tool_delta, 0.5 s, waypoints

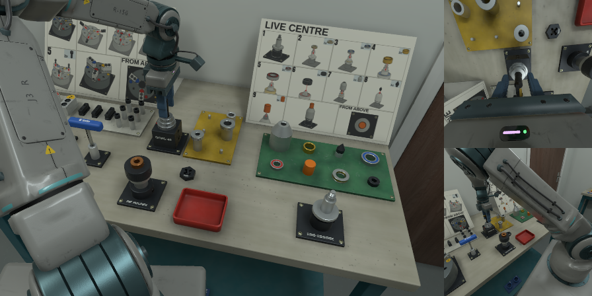R -123 513 695, -1 100 0, -21 0 -98, 41. Base. Camera 635, 3 68 73, 100 -4 0

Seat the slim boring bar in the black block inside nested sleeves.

R499500409500500500500 B500500500
